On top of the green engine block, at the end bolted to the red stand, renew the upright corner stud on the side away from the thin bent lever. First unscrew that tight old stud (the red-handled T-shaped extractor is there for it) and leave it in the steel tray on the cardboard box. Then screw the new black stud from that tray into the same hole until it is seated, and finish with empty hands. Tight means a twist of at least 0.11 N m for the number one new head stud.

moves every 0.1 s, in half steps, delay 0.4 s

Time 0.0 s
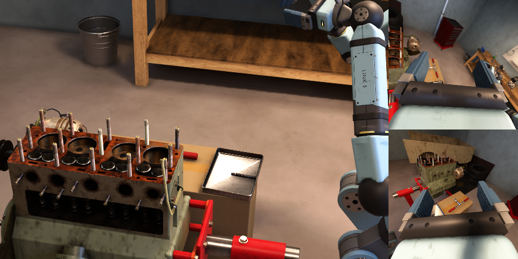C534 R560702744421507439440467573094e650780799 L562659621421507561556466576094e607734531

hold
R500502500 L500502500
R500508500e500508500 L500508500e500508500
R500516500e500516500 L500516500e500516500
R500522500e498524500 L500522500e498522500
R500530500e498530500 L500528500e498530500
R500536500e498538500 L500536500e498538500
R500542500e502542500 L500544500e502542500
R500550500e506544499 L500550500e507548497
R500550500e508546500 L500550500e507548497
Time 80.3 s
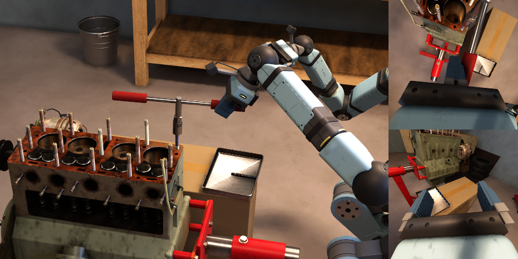C534 R560766744421507439440466573094e650844799 L519730611448585501501500600000e600727537

L374500579502502509500e444490608
L376494545502504509500e455498593
L438462505501502506500
L507428467
L530422419
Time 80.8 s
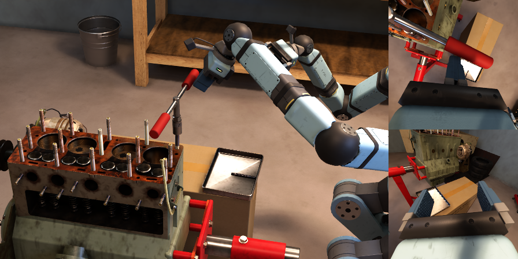C534 R560766744421507439441466573094e650844799 L497730640445584500501500600000e582721566

R502498498 L515450383
L489480361
L476494356
L468498354
L462506357e522518458
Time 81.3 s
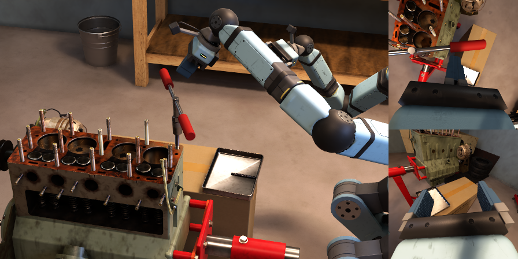C534 R560766745421507439441467573094e650844799 L492716627443582501502500600000e585718563

L463526371
L472542396
L487554440
L507558477
L550538497498500498500
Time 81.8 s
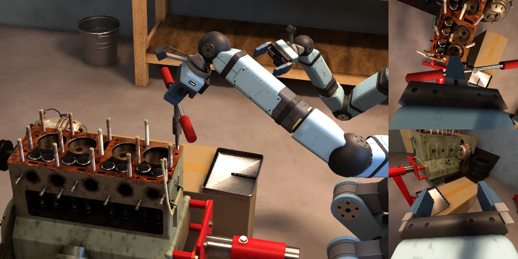C534 R560766744421507439440467573094e650844799 L484717588443582501502500600000e591724549

L589514505499500496500
L617500526501500494500
L623502554502500492500e549502455
L615504584500500492500
L595504611
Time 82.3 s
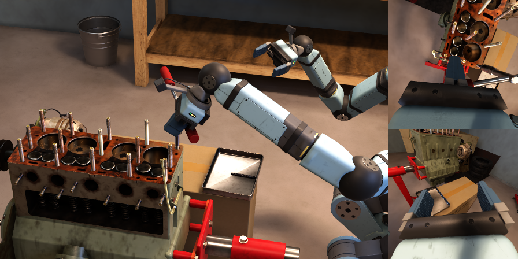C534 R560766744421507439440467573094e650844799 L492729580444583501502500600000e598732537

R500500502 L561502634
L528502645e454462562
L488502647e441456583
L457500642
L421500626502502502500
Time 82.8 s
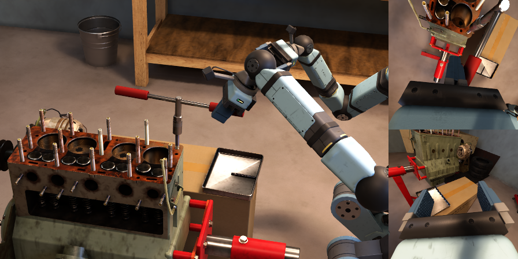C534 R560766744421507439440466573094e650844799 L519729604447585501501500600000e602730534

L395498606501502506500
R500500500 L374498573500502508500
L372498542502502511500e455500593
L417500517
L471498502
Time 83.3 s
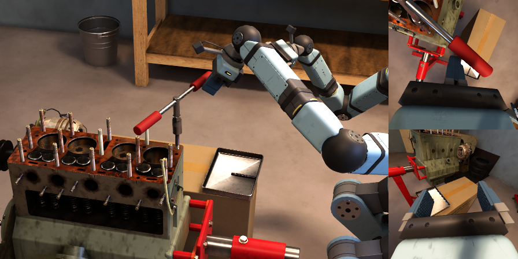C534 R560766744421507439441466573094e650844799 L504730637447585500501500600000e585722561

hold
hold
L518456483
L537420461500500502500
L534420417
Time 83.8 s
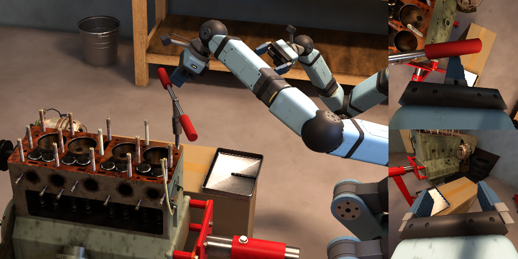C534 R560766744421507439441466573094e650844799 L486730643443582501502500600000e579722574

L513452382
L488480358
L476494356
L470498356e526516446
L464506355
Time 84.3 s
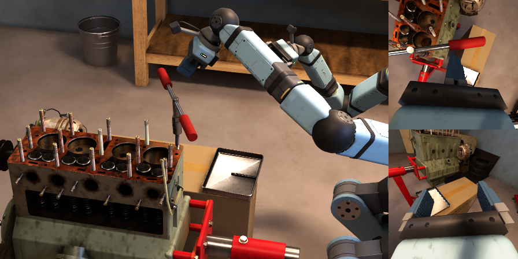C534 R560766745421507439441467573094e650844799 L492716627442582501502500600000e585719563

L465524370
L472544396
L487556440
L509558477
L550538497498500498500
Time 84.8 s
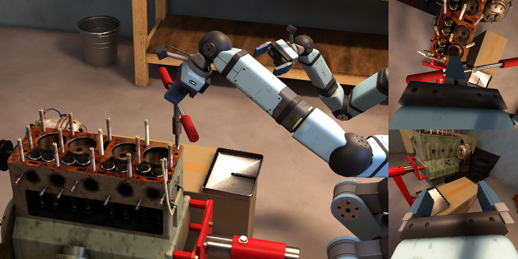C534 R560766744421507439440466573094e650844799 L484717588443582502502499600000e591724549

L589514505499500496500
L617500528499500494500e553504446
L623502554500500492500e546498459
L610502585502500492500
L589502609501500494500
